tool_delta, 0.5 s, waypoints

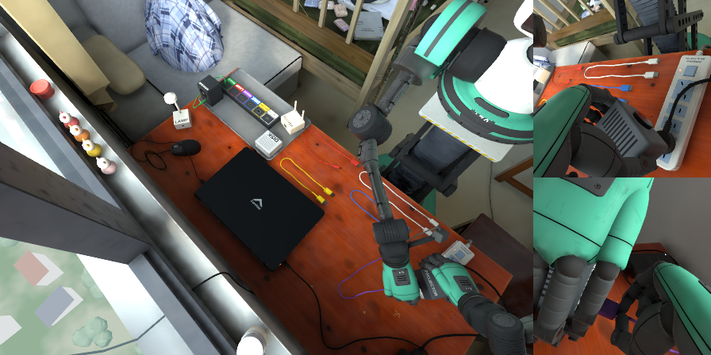R 347 785 24, 34 94 -5, 6 -8 -100, 0, tips 17 37 106, 19 52 109, 6 45 63, -10 43 56, -22 42 51. L 422 758 37, -2 100 -1, -4 -1 -100, 67, tips 32 -8 124, 20 -92 125, 4 -89 126, -13 -85 121, -28 -85 109. Base. Camera 878, -3 91 41, 100 3 0

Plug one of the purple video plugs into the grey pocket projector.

R502504500505502482501t501507497i502491494m500500501r500500501l500500500 L499499499500500500485t493443480i500538495m501517497r501507499l500500500 B500500500
